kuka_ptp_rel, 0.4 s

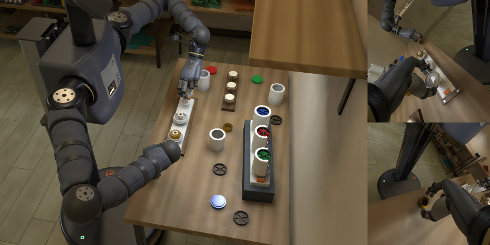R joints 86 63 -105 126 115 -65 -79, 303 -179 33, 0 0 -100, -65 76 0, 46, tips 15 16 124, 24 77 125, 6 78 125, -10 40 66, -21 39 59. L joints 75 73 -79 128 114 -64 -52, 347 187 102, 0 -2 -100, 17 98 -2, 45, tips 15 -17 124, 24 -77 125, 6 -77 125, -10 -42 56, -22 -42 51. Torso joints 673. Base. Camera 572 -934 1075, -14 69 -71, 98 21 0

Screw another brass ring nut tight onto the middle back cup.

R: PTP_REL {A1 -1.31, A2 -0.49, A3 -0.49, A4 -0.73, A5 -1.03, A6 0.93, A7 -0.59}
R: GRIP(23.8)
R: SET_thumb({thumb_x 0.0, thumb_y 12.1, thumb_z 0.8})
R: SET_index({index_x -0.3, index_y -12.3, index_z 0.0})
R: SET_middle({middle_x 0.0, middle_y -12.6, middle_z 0.0})
L: PTP_REL {A1 -2.94, A2 -0.51, A3 -1.49, A4 -0.88, A5 -2.54, A6 2.41, A7 -1.73}
L: GRIP(30.6)
